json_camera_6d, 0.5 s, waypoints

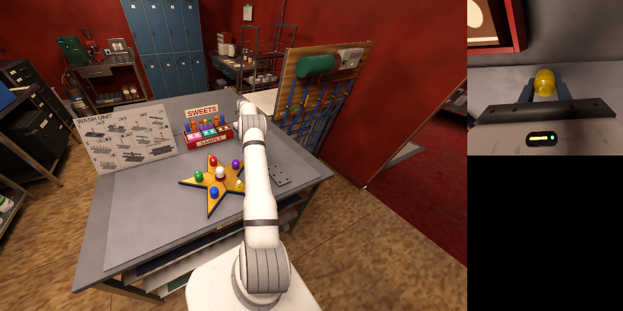R 55 -116 1030, 0 73 68, 89 -31 33, 40. Base. Camera 1529, 0 -74 -68
{"arm": {"position": [0.055, -0.116, 1.030], "rotation": [-0.453, -0.608, 0.652, 0.891, -0.307, 0.333], "gripper": 0.040}, "base": [0.000, 0.000, 0.000]}

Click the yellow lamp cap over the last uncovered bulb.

{"arm": {"position": [0.049, -0.114, 0.940], "rotation": [-0.453, -0.610, 0.651, 0.892, -0.307, 0.333], "gripper": 0.030}, "base": [0.000, 0.000, 0.000]}
